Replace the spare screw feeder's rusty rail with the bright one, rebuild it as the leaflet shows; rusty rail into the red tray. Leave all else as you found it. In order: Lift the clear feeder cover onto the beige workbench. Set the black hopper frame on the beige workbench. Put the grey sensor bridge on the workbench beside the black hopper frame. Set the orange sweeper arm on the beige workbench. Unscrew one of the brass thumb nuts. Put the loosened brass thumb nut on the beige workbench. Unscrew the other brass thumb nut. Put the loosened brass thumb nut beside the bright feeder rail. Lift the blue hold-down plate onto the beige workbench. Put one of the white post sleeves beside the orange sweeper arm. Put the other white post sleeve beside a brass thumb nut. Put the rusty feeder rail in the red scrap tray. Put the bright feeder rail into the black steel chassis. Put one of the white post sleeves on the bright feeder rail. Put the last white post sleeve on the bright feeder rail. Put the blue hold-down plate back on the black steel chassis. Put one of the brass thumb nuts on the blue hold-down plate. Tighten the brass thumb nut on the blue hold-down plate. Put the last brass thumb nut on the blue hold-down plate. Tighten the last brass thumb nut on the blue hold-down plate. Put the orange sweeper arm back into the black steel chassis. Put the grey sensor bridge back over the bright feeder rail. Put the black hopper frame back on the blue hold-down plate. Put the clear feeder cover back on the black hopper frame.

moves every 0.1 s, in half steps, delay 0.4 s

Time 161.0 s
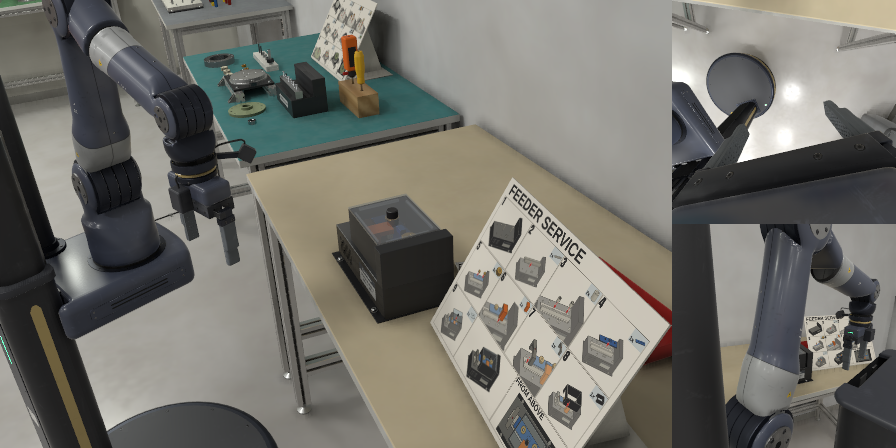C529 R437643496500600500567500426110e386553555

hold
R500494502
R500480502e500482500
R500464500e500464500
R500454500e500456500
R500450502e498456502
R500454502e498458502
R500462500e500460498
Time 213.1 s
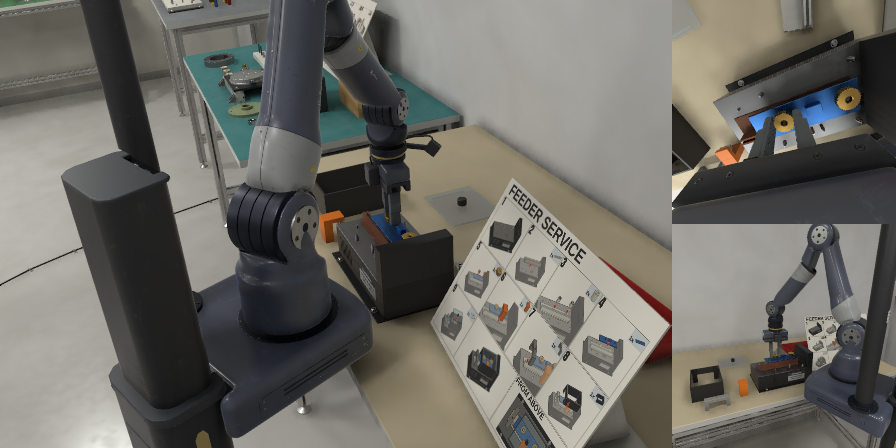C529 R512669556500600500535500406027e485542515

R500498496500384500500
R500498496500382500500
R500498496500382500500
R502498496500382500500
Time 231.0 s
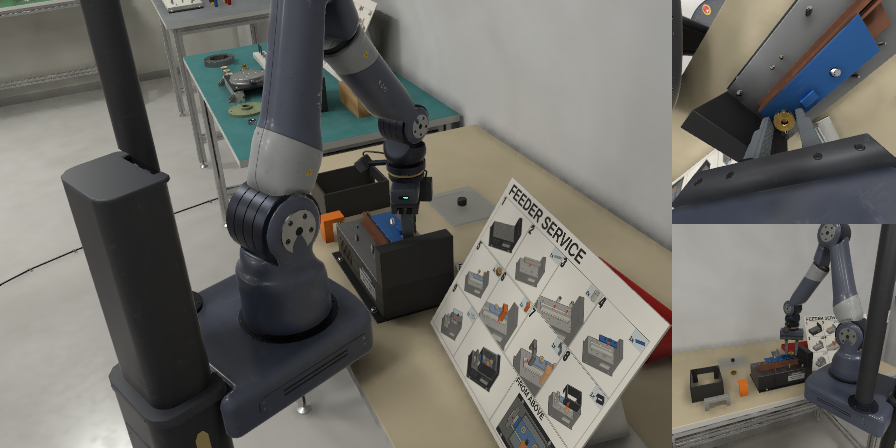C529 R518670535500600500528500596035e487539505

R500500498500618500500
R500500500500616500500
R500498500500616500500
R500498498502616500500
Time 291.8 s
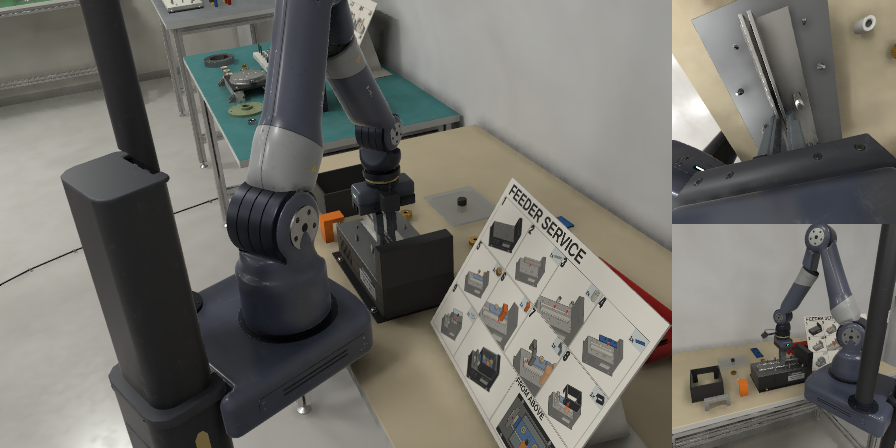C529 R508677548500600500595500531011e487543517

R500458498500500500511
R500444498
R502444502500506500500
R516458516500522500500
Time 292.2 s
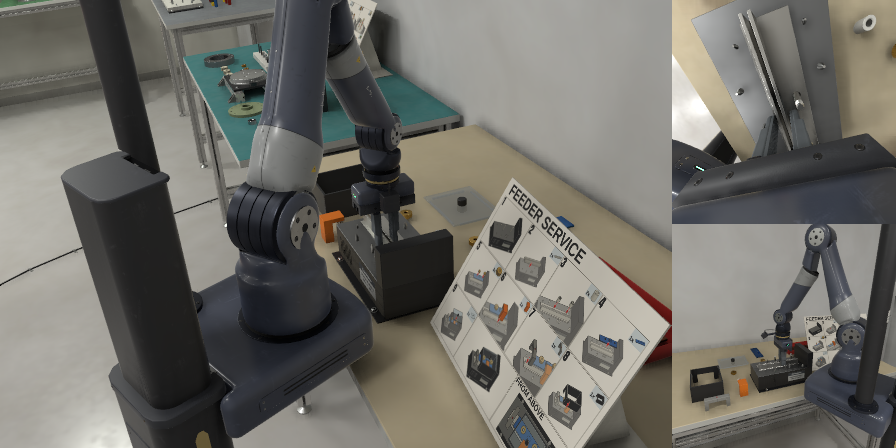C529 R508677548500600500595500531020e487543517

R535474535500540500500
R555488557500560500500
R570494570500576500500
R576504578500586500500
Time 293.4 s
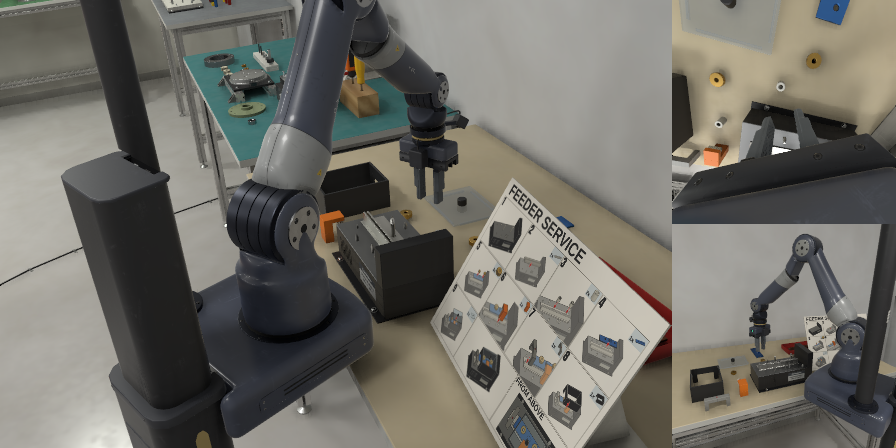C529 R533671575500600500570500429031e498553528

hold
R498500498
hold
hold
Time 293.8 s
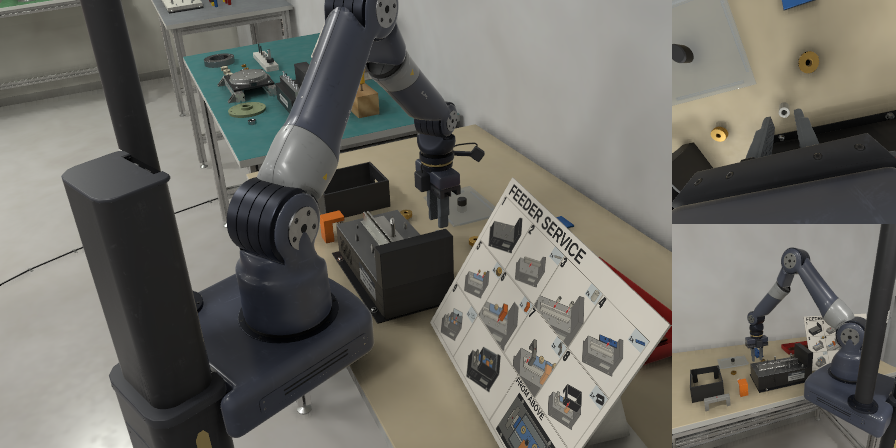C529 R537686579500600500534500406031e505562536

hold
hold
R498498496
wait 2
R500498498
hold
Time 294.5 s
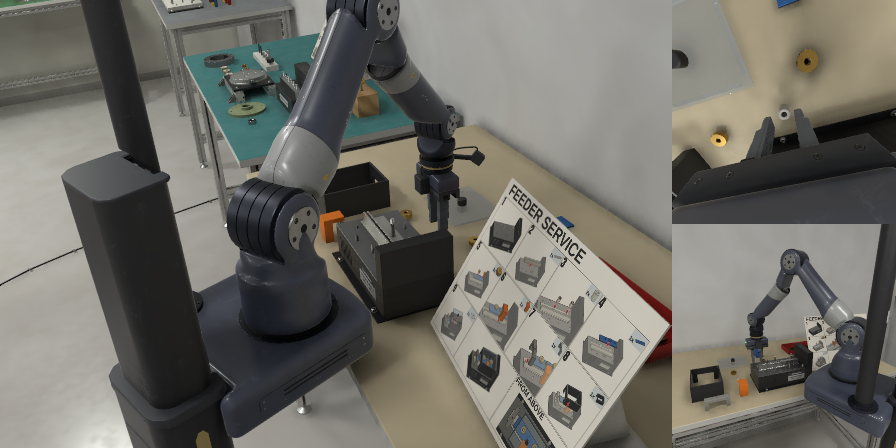C529 R537687579500600500532500405031e505562537

R500506498
R500524498
R500534498
R500532498
R500522498
R500512498
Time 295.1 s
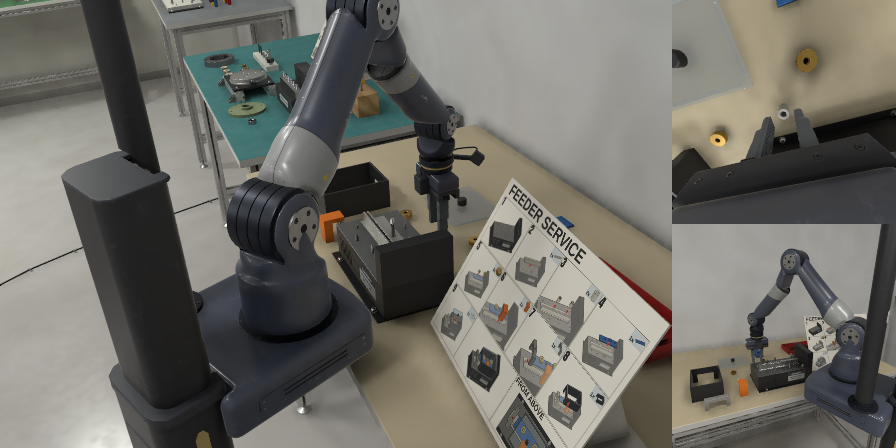C529 R537687579500600500532500405031e506563537

R500504498502500500469
hold
hold
hold
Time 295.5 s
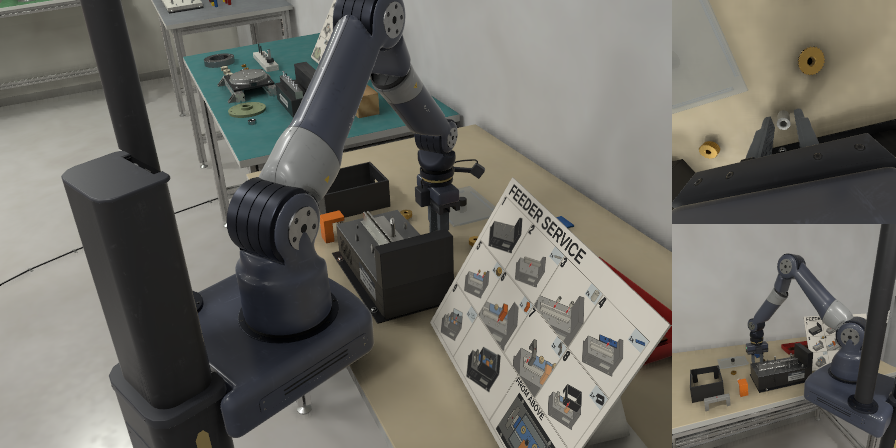C529 R537694579500600500532500405031e508567540

hold
hold
hold
hold
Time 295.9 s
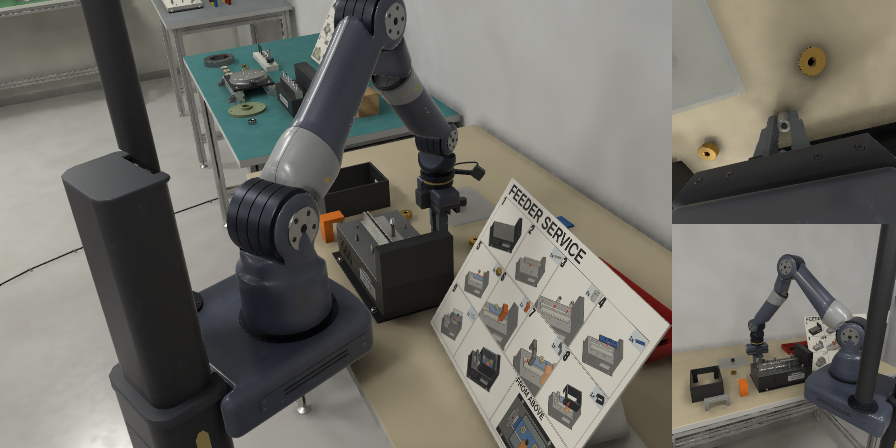C529 R537695579500600500532500405017e508567540

R498476498
R498450496
R496420490
R494402480
R485396462
R475406445
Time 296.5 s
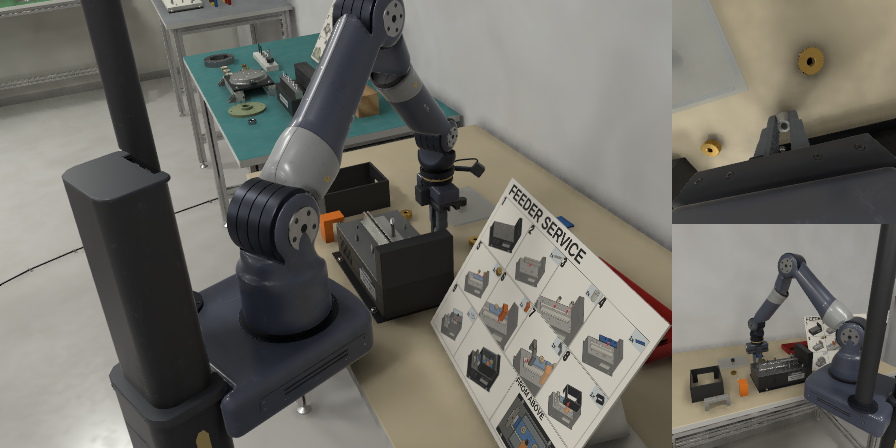C529 R537692579500600500532500405017e507566539

R466430423
R460454405
R456478395
R456494395498500500500
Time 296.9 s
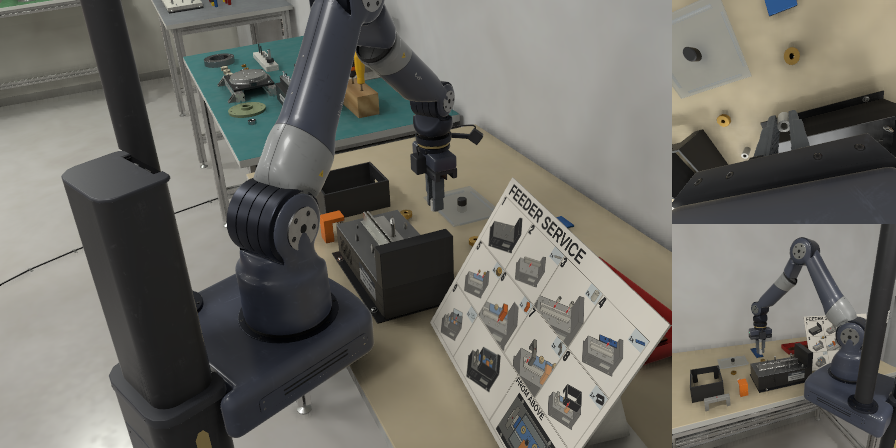C529 R534671573500600501532501405017e500553528

R460502407
R468504427
R477506447
R485508462
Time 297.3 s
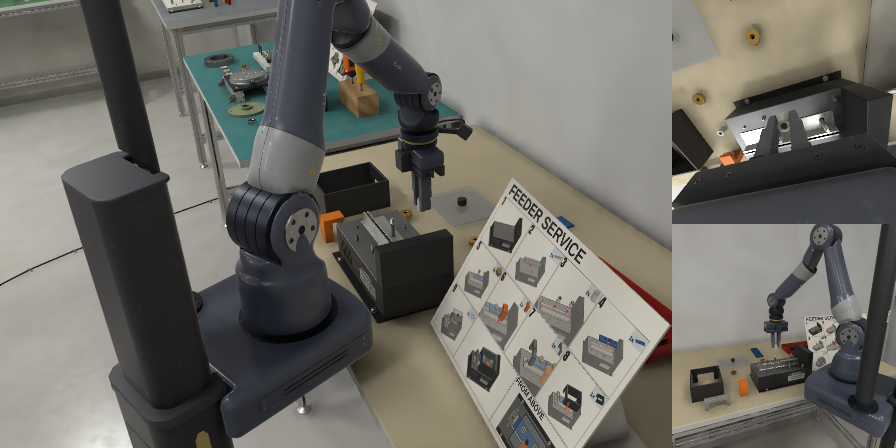C529 R525662552500600501532501405017e489542512

R494504482
R498500494
hold
hold
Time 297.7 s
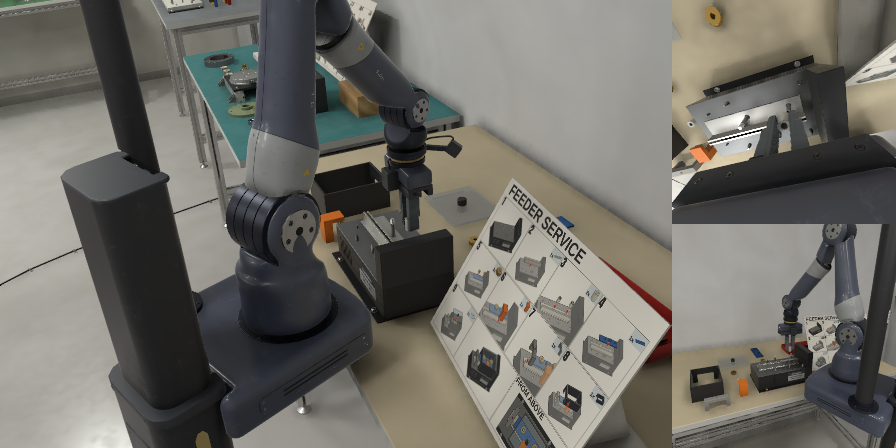C529 R519664537500600500532500405017e483538502

hold
hold
R502500500
R502502500
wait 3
R500500500
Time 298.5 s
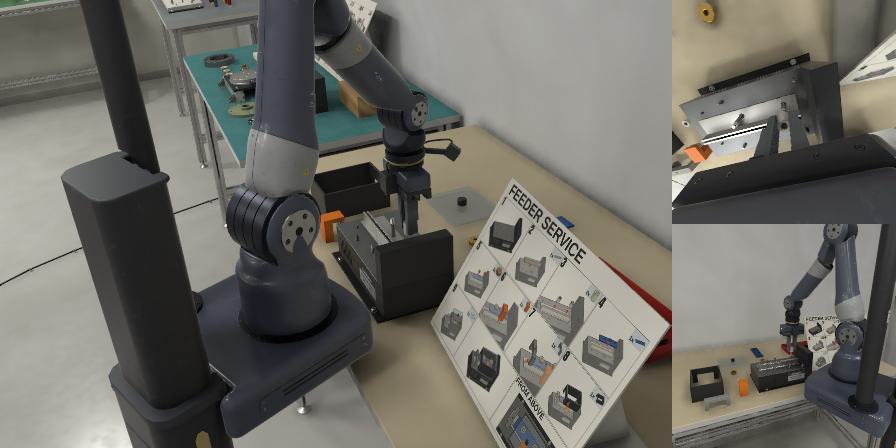C529 R518664536500600500532500405017e483537501

R500504500
R500508500
R500510498
R500510498
R500510500
R500510500
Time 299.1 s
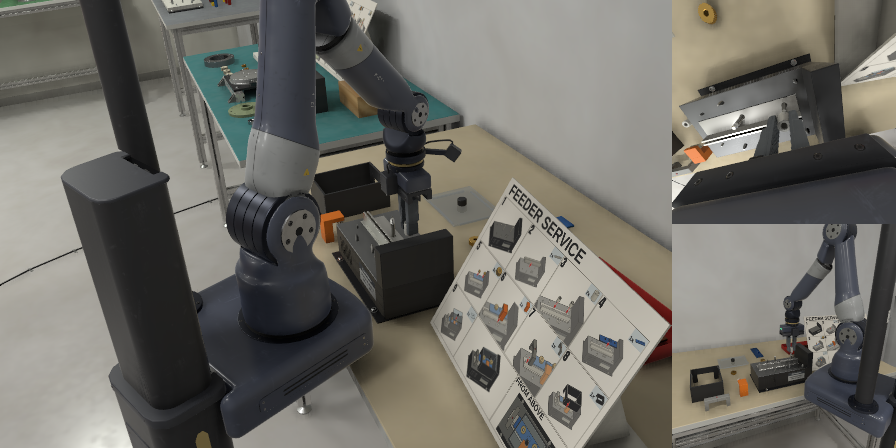C529 R518665536500600500532500405017e483538502

R500510498
R500510498
R500510498
R500510498
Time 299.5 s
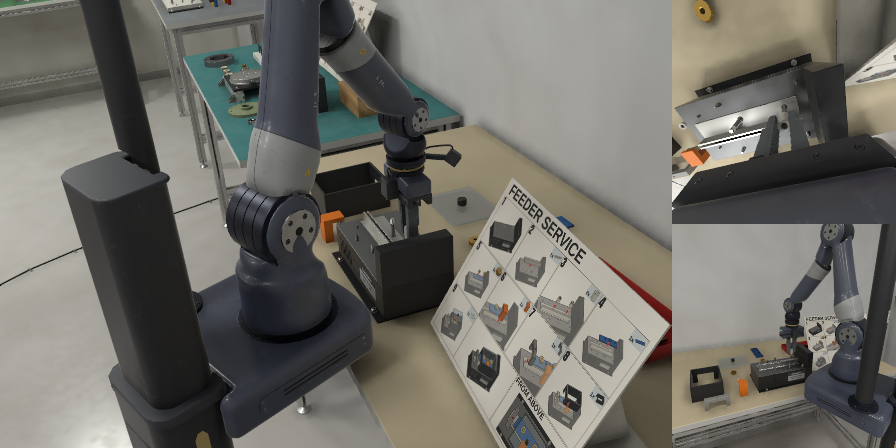C529 R518667536500600500532500405017e485538503

R500510500
R500512500
R500512498
R500510498
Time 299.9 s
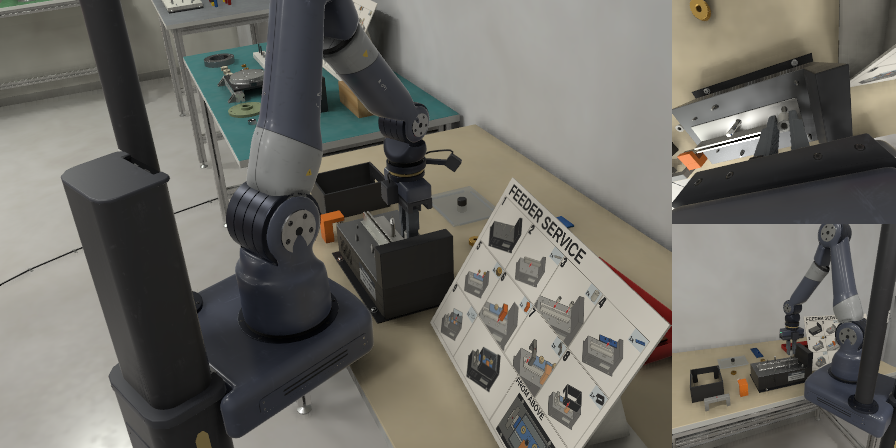C529 R518669536500600500532500405017e487539505

R500510498
R500510500
R500510500
R500510500
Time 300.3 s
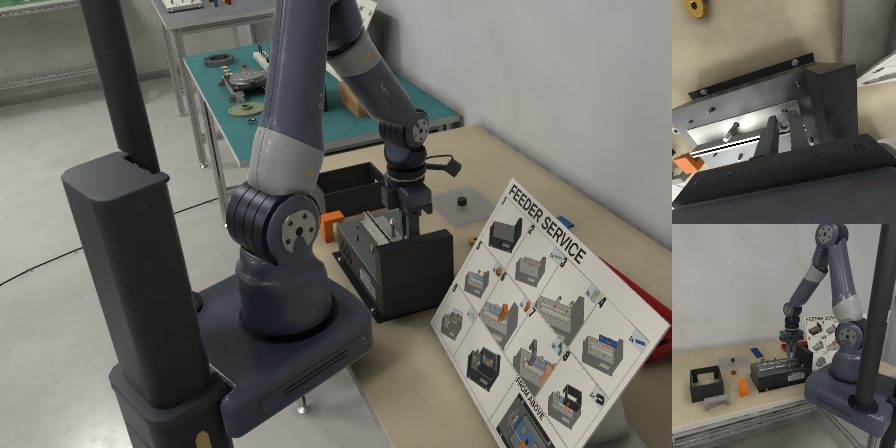C529 R518672536500600500532500405017e489540507

R500510498
R500510498
R500510498
R500508498
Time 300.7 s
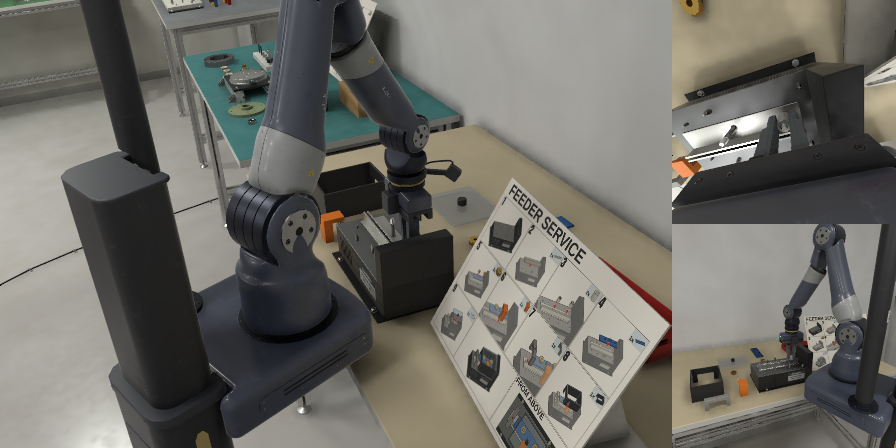C529 R518674536500600500532500405017e490541509

hold
hold
R500502500500500500510
R500500500500500500509
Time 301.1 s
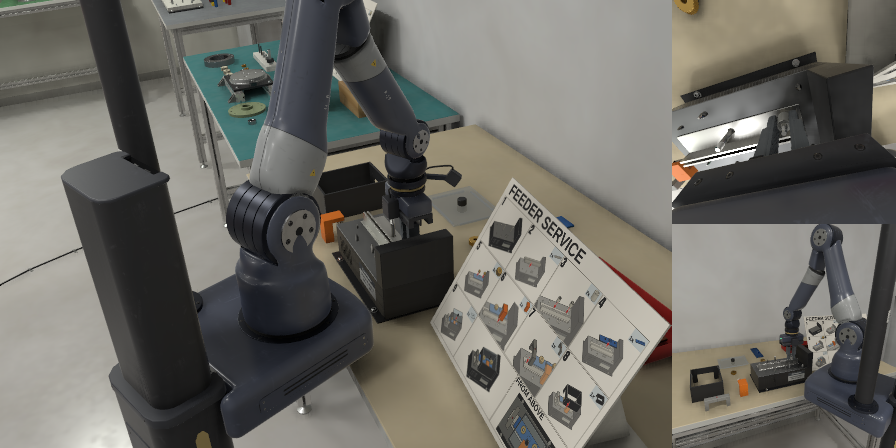C529 R518676536500600500532500405017e492542510

hold
R500494498
R500476498
R500454500500500500505
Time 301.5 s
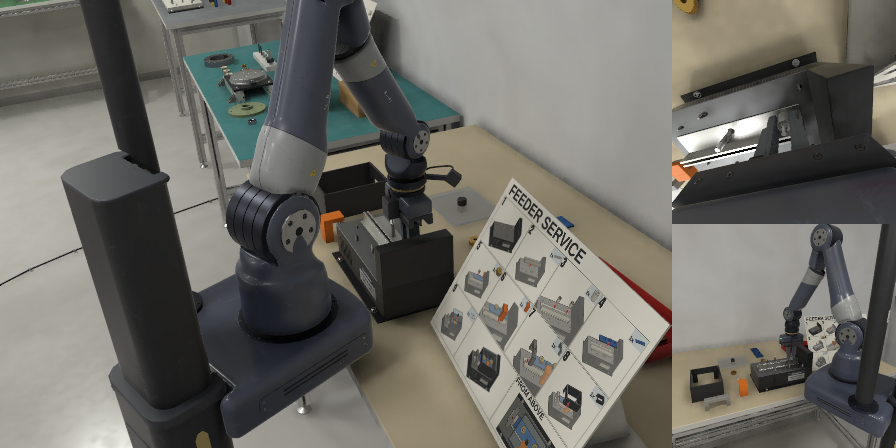C529 R518677536500600500532500405021e492542510

R498440502
R496440508
R489454534
R480470566
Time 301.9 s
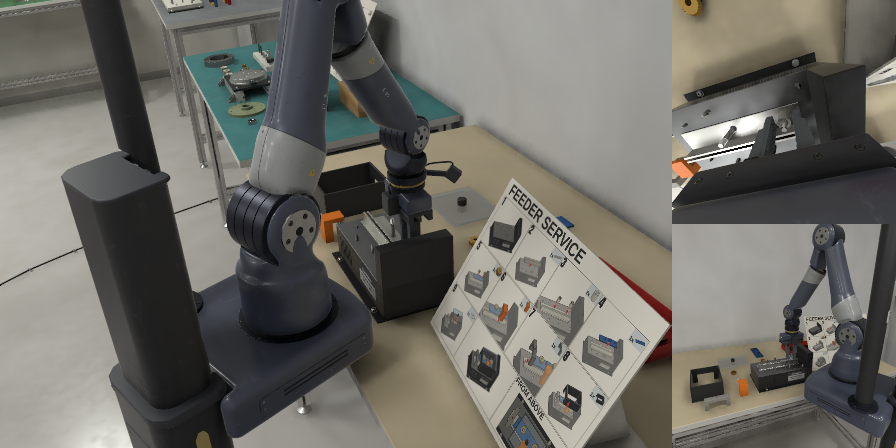C529 R518673536500600500532500405026e491541509

R470486591
R466496607
R465504611
R465510613
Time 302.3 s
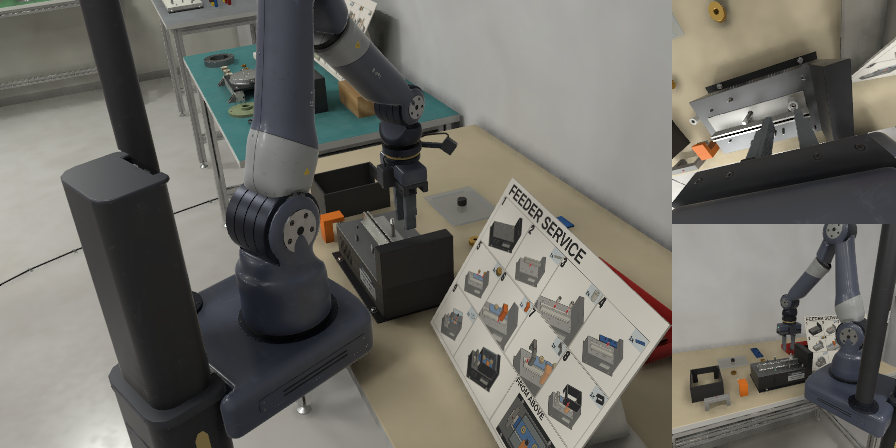C529 R517662541500600500532500405031e482537502

R465518611
R466528609
R468544603
R472560591
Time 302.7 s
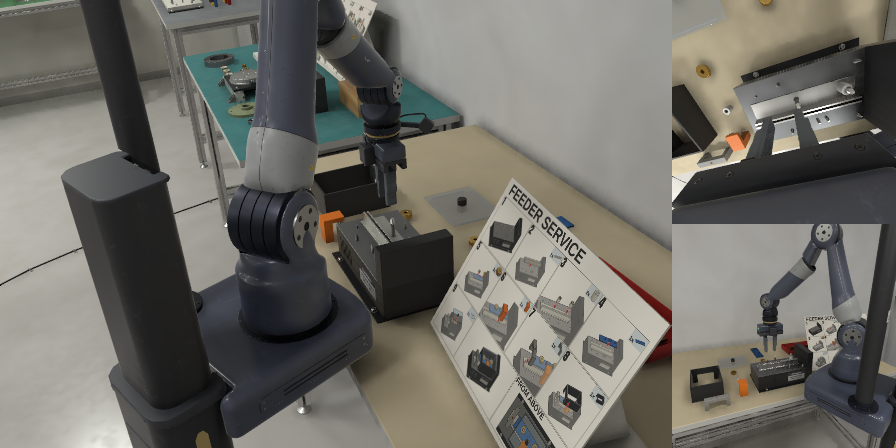C529 R509661565500600499532499405031e482540513

R478578573
R485584546
R493568524
R498550508
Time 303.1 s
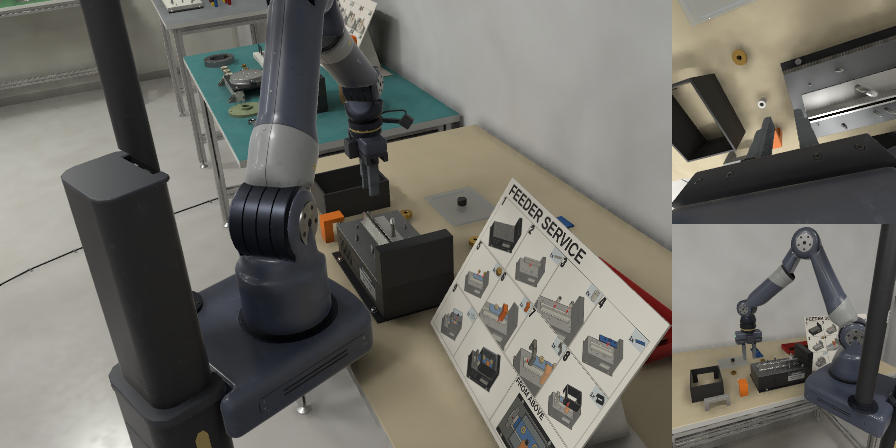C529 R502669588500600499532499405031e482548530

R500524500
hold
hold
hold
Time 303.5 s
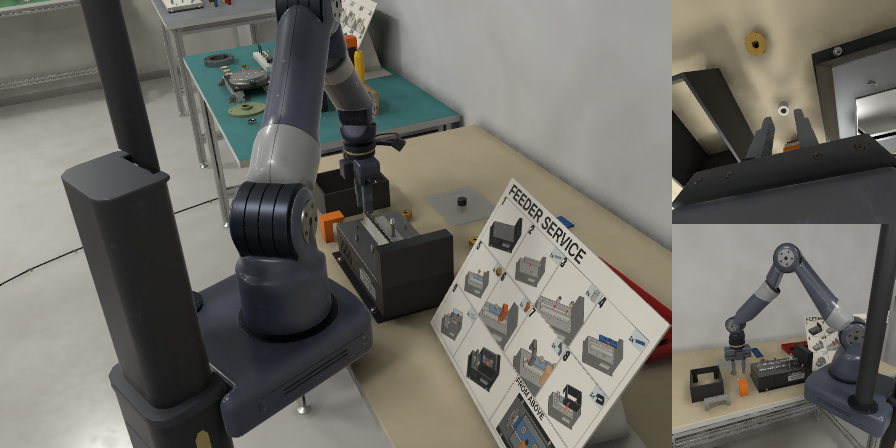C529 R499685598500600499532499405031e484560546

hold
hold
R502498496
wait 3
R500514498
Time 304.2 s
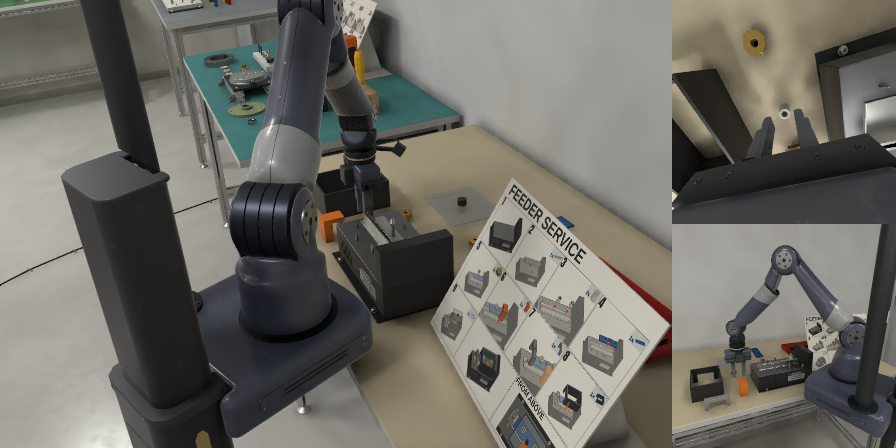C529 R499687598500600500532500405031e484562548

R500532498
R500536496
R500528498
R500518496
R500506498502500500469
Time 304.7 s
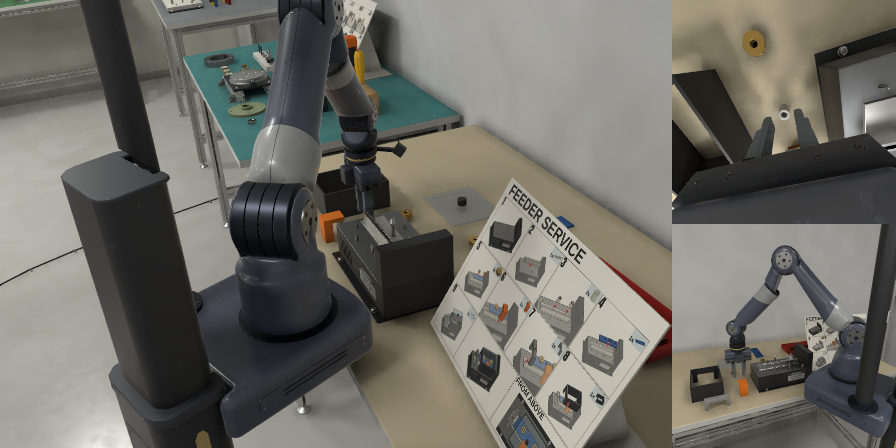C529 R499688598500600500532500405031e484563548

hold
R500500498500500500500
hold
hold
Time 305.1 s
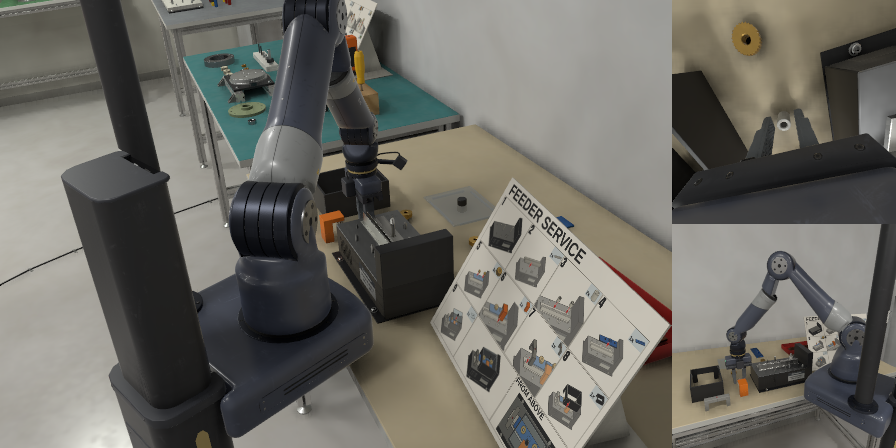C529 R499695598500600500532500405031e485567551

hold
hold
hold
R500478496
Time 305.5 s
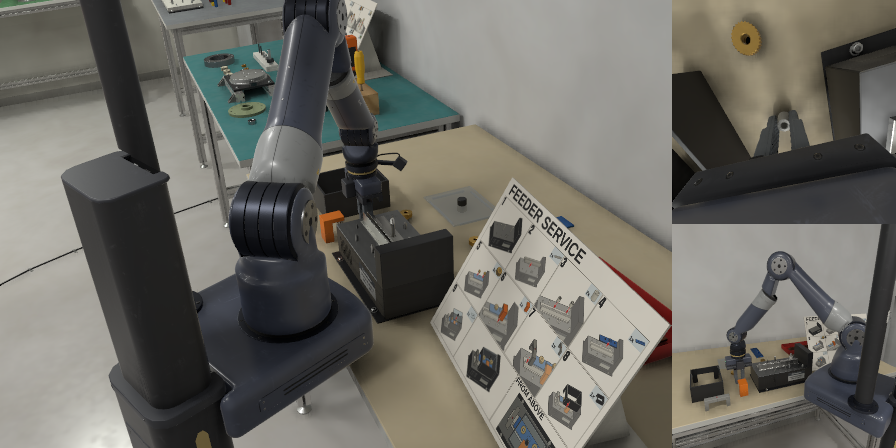C529 R499695598500600500532500405017e485567552

R500452496
R502424492
R506404484
R511394466
R515402446
R522426423
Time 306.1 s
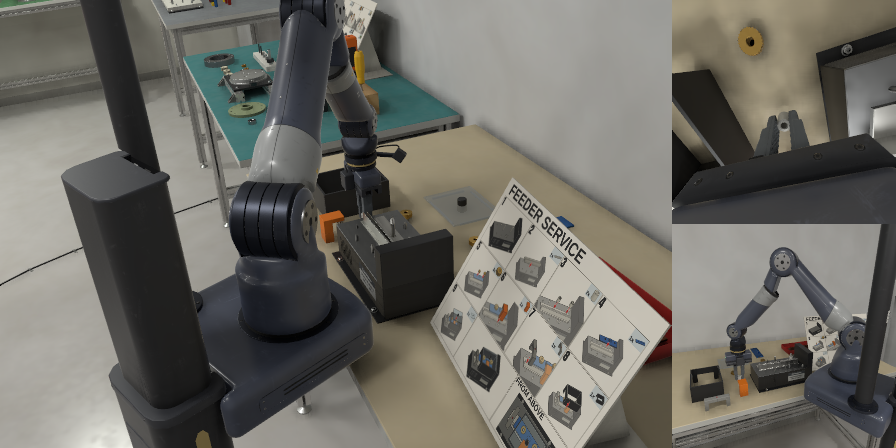C529 R499688597500600500532500405017e485564549

R530452407
R534474395
R532492393
R528502407
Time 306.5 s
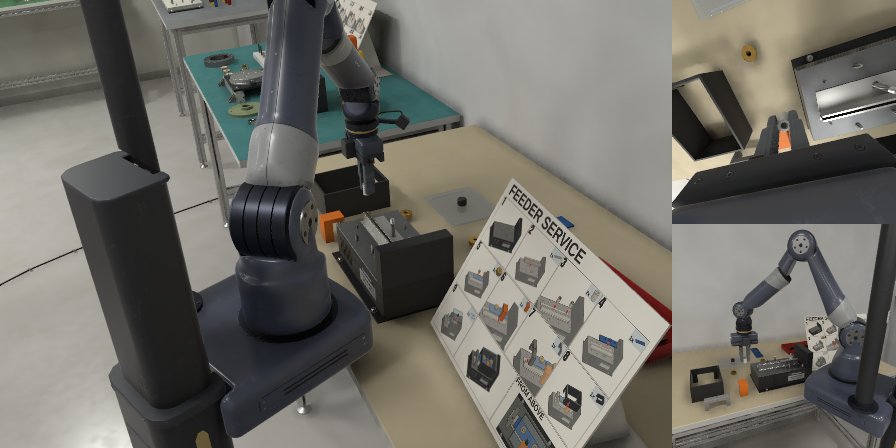C529 R501667589500600501532501405017e482550534

R524504423
R517506446
R511508462
R506504482
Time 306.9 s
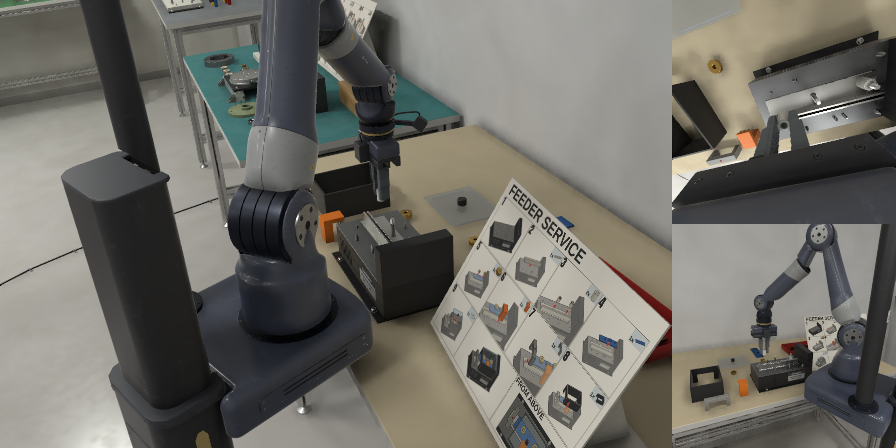C529 R508662566500600501532501405017e482542517

hold
hold
hold
hold
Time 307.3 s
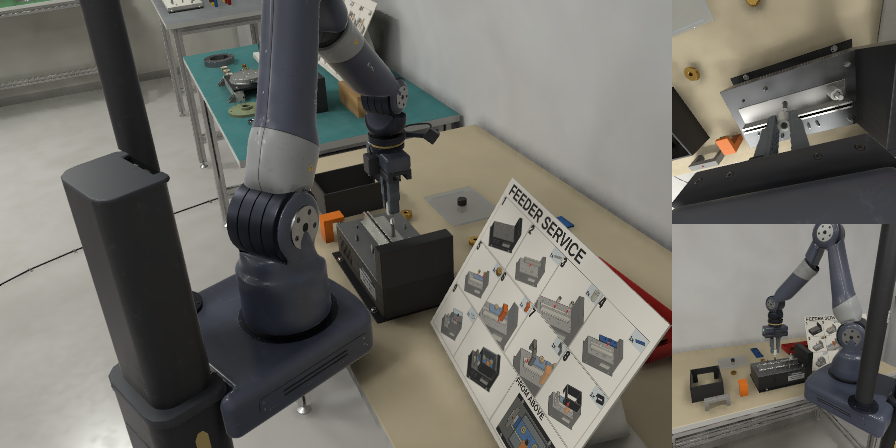C529 R512664556500600500532500405017e483540511

hold
R500500500
hold
hold
R500500498
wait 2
R500502498
R500506498
R500510498
R502510498
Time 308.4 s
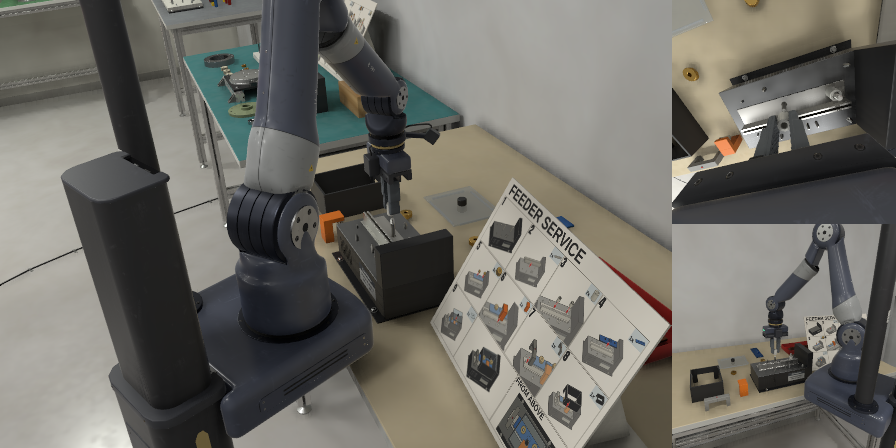C529 R512664556500600500532500405017e483540511

R502510500
R500510500
R500510498
R500510498
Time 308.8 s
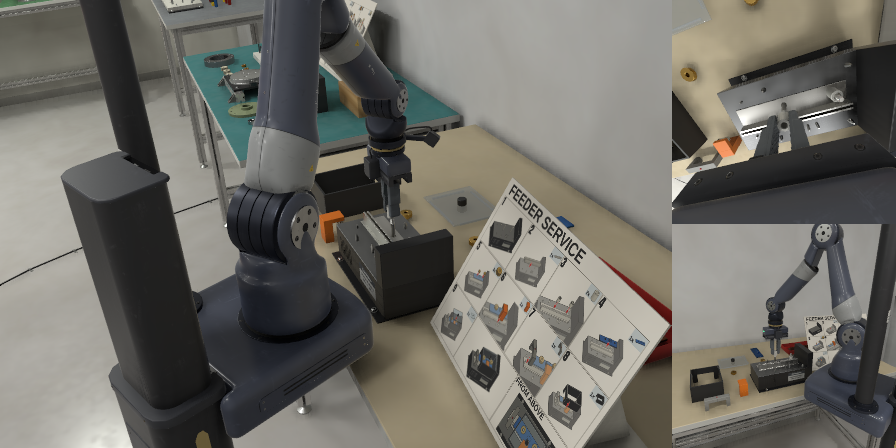C529 R512666556500600500532500405017e483540512

R500510498
R500510498
R500510498
R500510498
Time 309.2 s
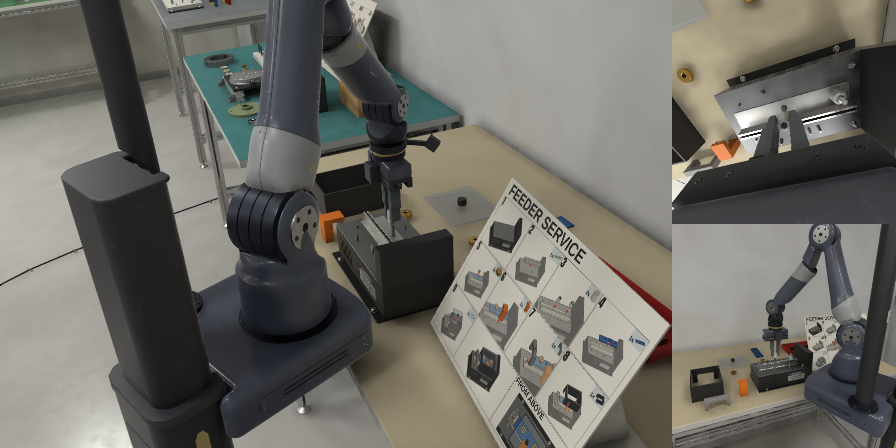C529 R512668556500600500532500405017e485541514

R500510498
R500512498
R500510498
R500510498
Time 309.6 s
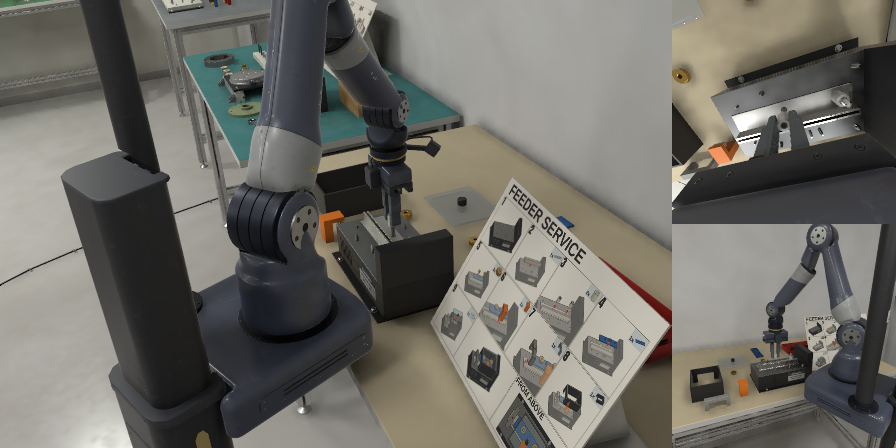C529 R512670556500600500532500405017e486542516

R500510498
R500510498
R500510498
R500510498
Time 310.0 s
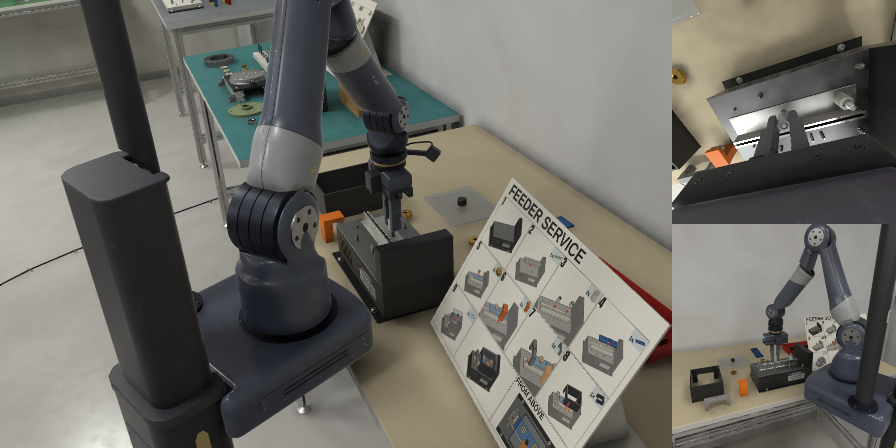C529 R512673556500600500532500405017e487543517

R500510498
R500510500
hold
hold
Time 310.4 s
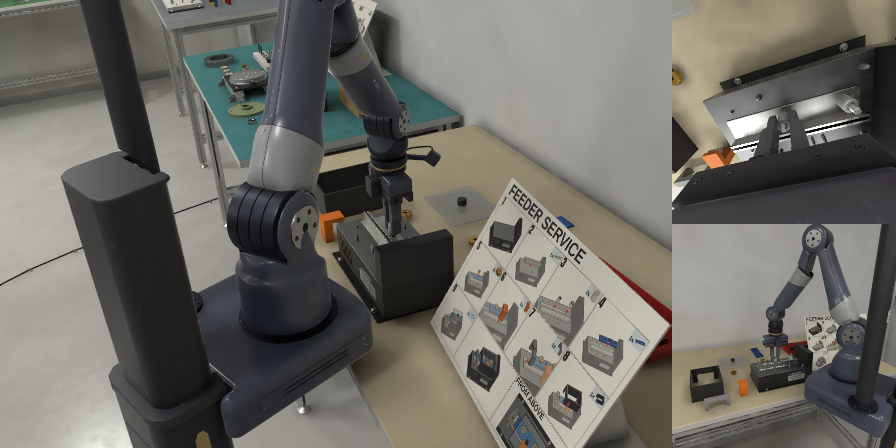C529 R512675556500600500532500405017e488544519

R500502498500500500510
R500500498500500500509
hold
R500494500
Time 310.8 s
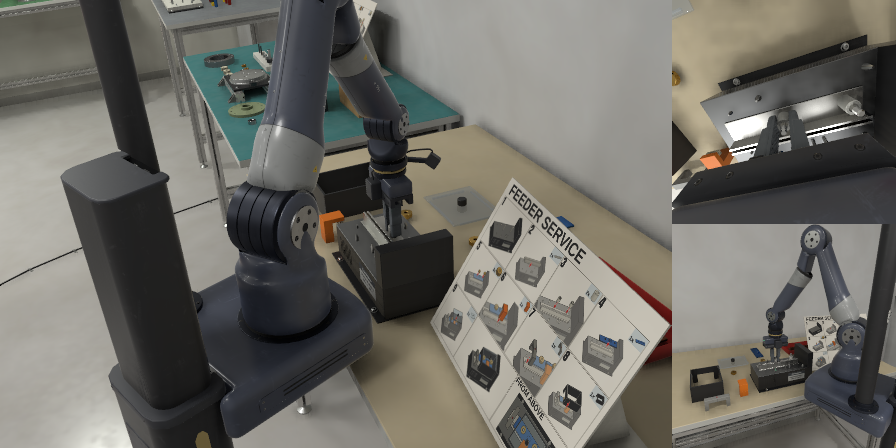C529 R512676556500600500532500405017e489545520

R500474500
R500452498
R504442498
R512446502
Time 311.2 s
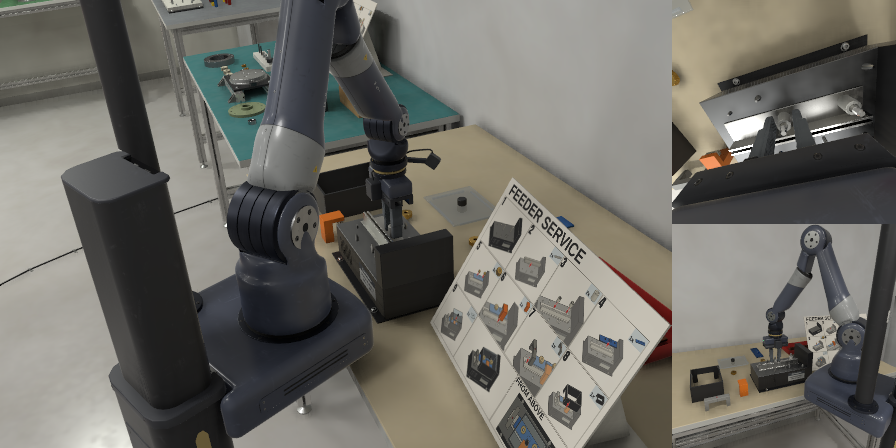C529 R512676556500600500532500405026e489545520

R536464511
R566480518
R595492528
R611498531
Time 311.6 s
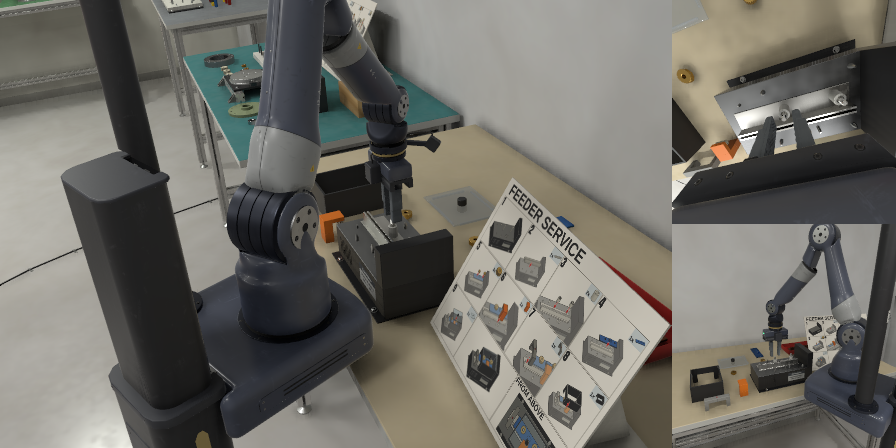C529 R512666556500600500532500405026e485541514

R617500533
R615500533
R617500535
R615502533
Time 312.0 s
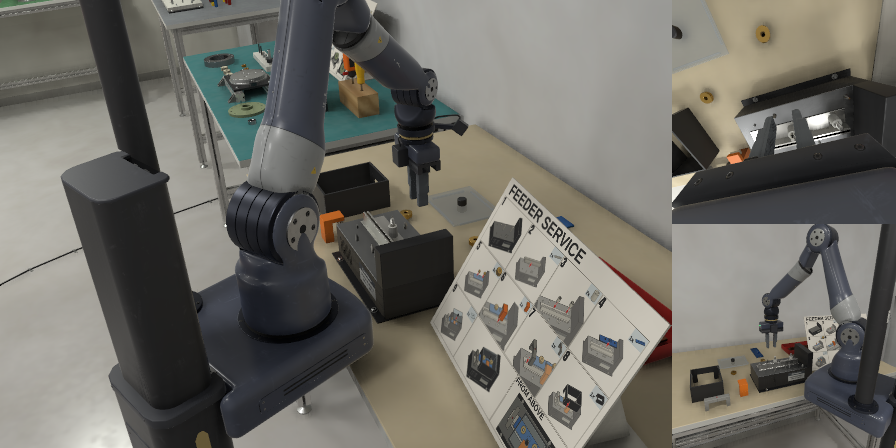C529 R529662561500600500532500405026e490543515

R615508533
R613520531
R605542530
R591564526
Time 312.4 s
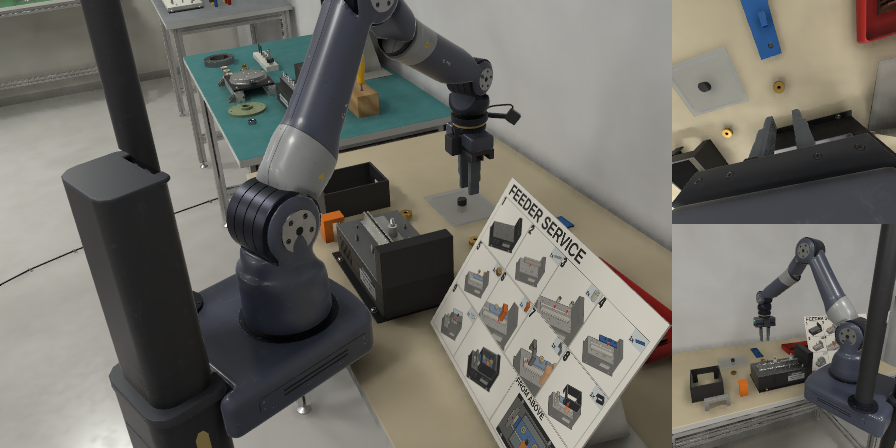C529 R554663570499600500532500405026e504552522

R564582521
R540590513
R520574506
R506552502
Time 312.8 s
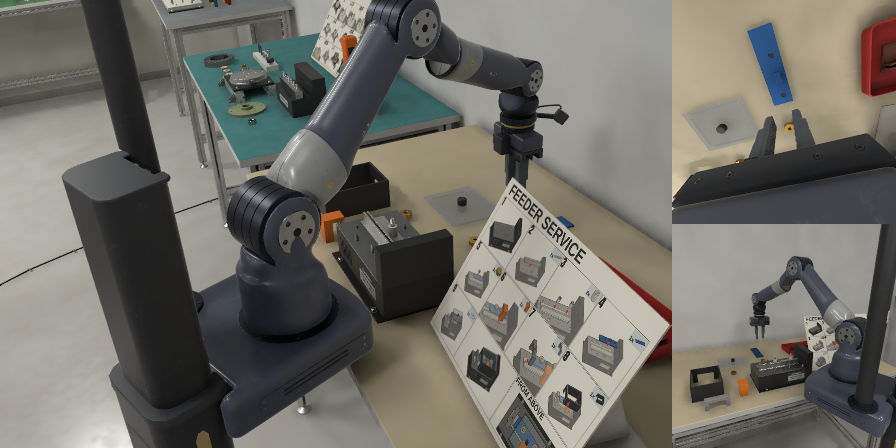C529 R579669577499600500532500405026e520568529

R500524500
R498506500
hold
hold
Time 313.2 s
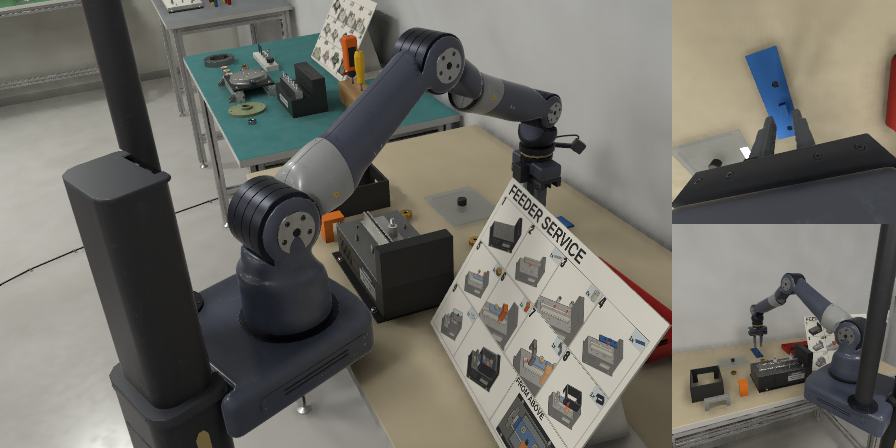C529 R587687580499600500532500405026e530585534

hold
hold
R498498498
hold
R498498498
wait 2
R498512498
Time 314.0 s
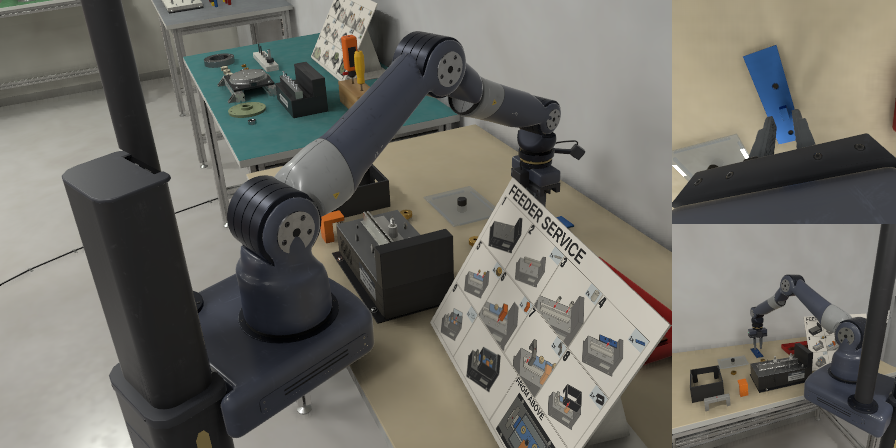C529 R587689580500600500532500405026e530586535

R498524498
R498526498
R500520498
R500514498
R500508498500500500474
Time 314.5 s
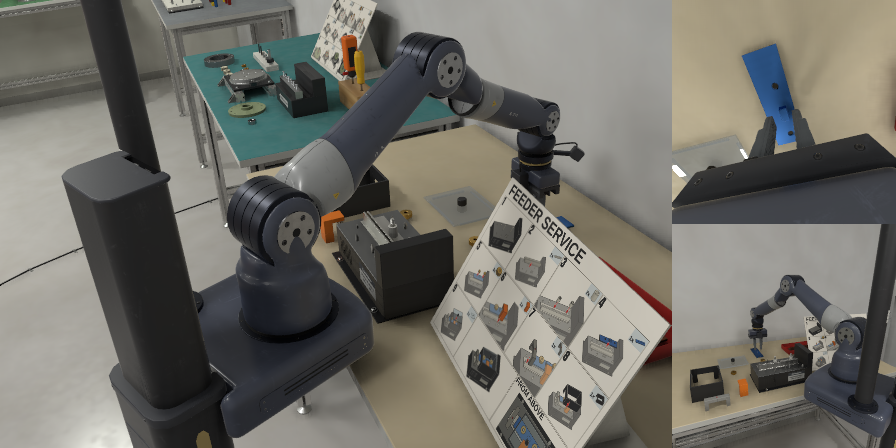C529 R587691580500600500532500405026e530587535

hold
hold
hold
hold
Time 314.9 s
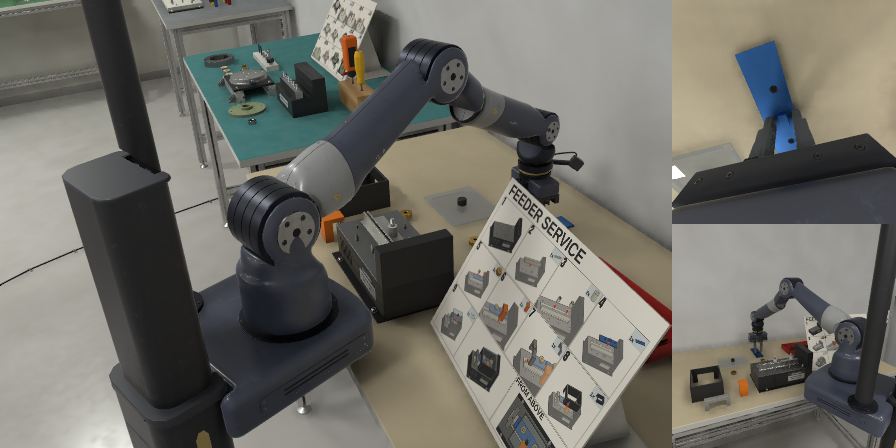C529 R587695580500600500532500405025e532590536

hold
R498474498
R496446498502496500500
R486416492500486500500
R472400485500474500500
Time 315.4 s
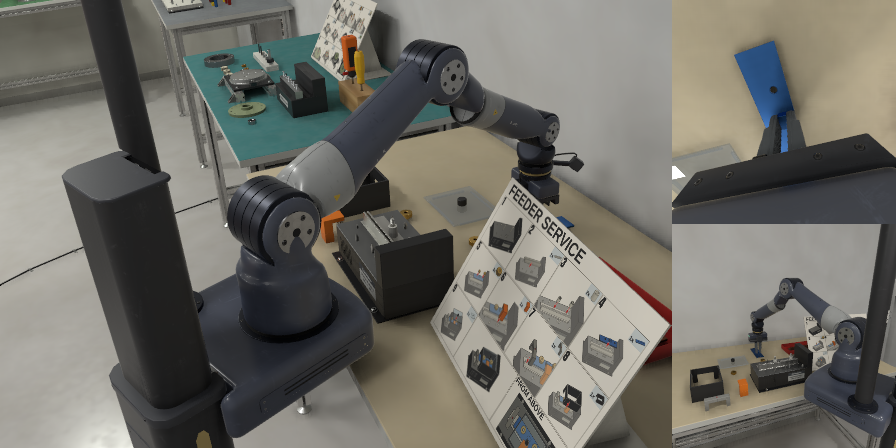C529 R587695580500600500532500405011e532590536

R449402475500458500500
R427416466500444500500
R409434458500432500500
R399454452498426500500
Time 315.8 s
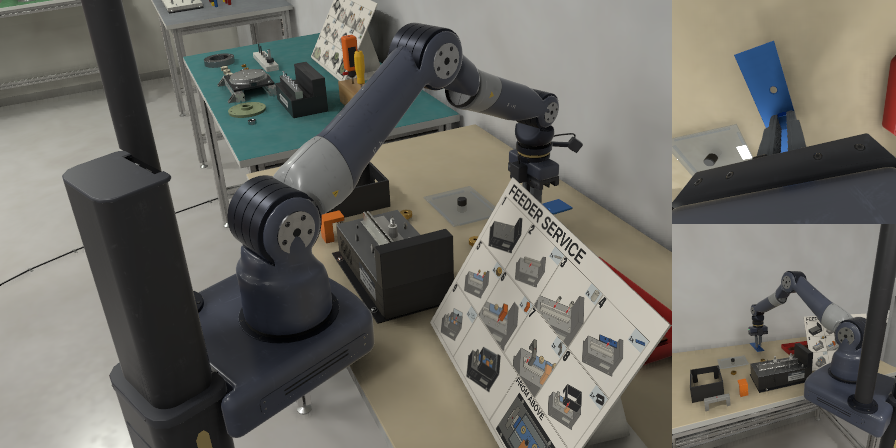C529 R585682579500600500539500408011e529582534

R393472450498420500500
R389484449498416500500
R391494446500420502500
R387498447500422502500
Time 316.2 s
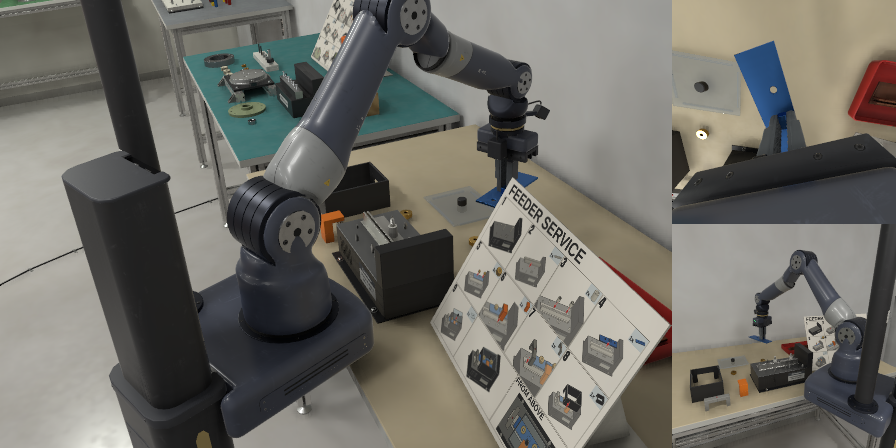C529 R568665571501600501575500434011e516562526

R389500447500432500500
R391500448498442500500
R407500456498460502500
R423502464500476502500
